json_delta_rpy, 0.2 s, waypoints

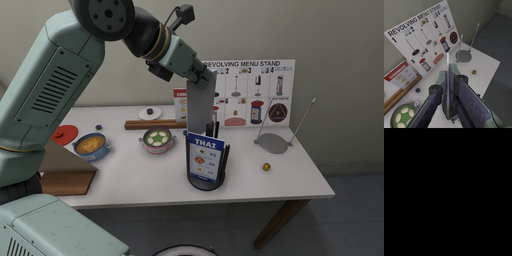R 625 -71 361, 43 -63 -65, -82 -57 0, 2. Base. Camera 239 -8 550, 74 -7 -67, -9 -100 0

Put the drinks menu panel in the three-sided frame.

{"arm": {"position": {"x": 0.0, "y": 0.0, "z": -43.0}, "grip": 0.00}, "base": {"forward": 0.0, "left": -0.2, "turn_left": 0.0}}
